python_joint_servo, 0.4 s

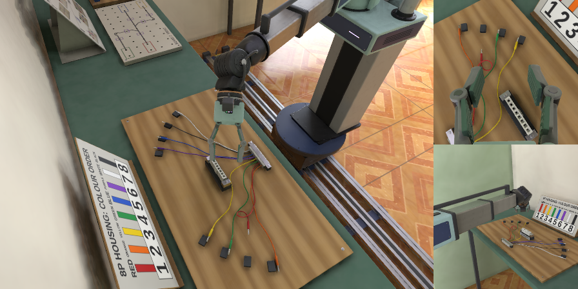R joints -20 88 165 150 -143 51 -52, 871 412 168, 41 65 -64, 85 -53 0, 56. Torso joints 658. Camera 1098 769 747, -30 -54 -78, -88 47 1
arm.servo_j([-0.348, 1.542, 0.165, 0.150, -2.492, 0.894, -0.909])
arm.gripper.move(0.056)
torso.move(0.658)

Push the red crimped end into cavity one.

arm.servo_j([-0.435, 1.443, 0.163, 0.148, -2.470, 0.771, -0.937])
arm.gripper.move(0.009)
